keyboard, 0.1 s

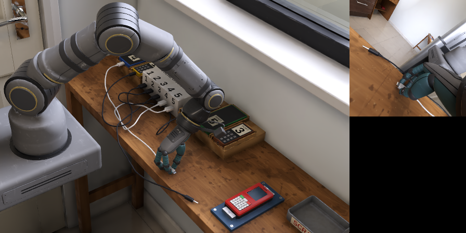R 31 876 949, -1 100 -1, -86 -1 -52, 7, tips 12 27 105, 23 45 104, 3 48 105. Base. Camera 1689, 3 60 80, 100 -5 0

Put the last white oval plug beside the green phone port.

> r3 w1 x7 thumb 0 -4 2 index 0 3 1 middle 0 1 1
